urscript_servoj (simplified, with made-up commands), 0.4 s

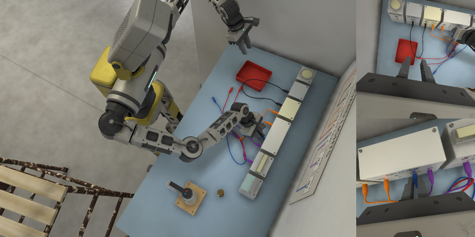R joints 69 -3 -96 62 -143 71 88, 562 44 46, 56 -9 -82, -16 -99 0, 11. L joints 71 90 -60 128 -94 75 24, 391 333 269, 43 -11 -90, -26 -97 0, 27. Torso joints 471. Base. Camera 525 -426 1274, -27 32 -91, 92 37 -14
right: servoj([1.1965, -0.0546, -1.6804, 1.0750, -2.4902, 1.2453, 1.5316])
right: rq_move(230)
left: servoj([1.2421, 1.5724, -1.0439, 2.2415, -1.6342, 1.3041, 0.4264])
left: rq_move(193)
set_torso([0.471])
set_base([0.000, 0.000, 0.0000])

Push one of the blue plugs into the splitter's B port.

right: servoj([1.2028, -0.0603, -1.6796, 1.0346, -2.5103, 1.2116, 1.5232])
right: rq_move(255)
left: servoj([1.2410, 1.5670, -1.0451, 2.2363, -1.6363, 1.3051, 0.4257])
